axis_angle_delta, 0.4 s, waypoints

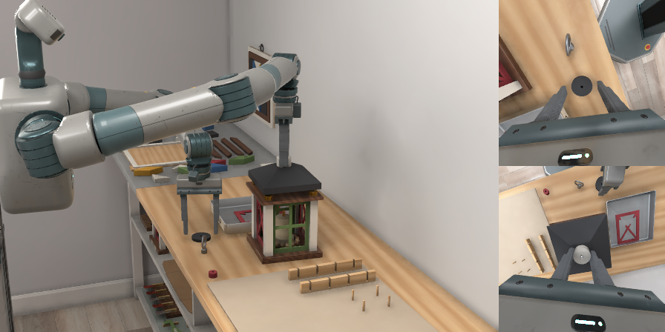R 704 -12 269, 0 0 -100, 34 94 0, 40. L 490 119 31, 0 0 -100, -97 24 0, 76. Base. Camera 89 -1940 918, 25 92 -31, 97 -26 -1

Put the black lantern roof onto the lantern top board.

right position: 0.0 0.0 -1.2; gripper: 3.0
left position: 0.0 0.0 0.0; rotation: 1.00 -0.08 -0.02 0.1
base: 0.0 0.0 0.0
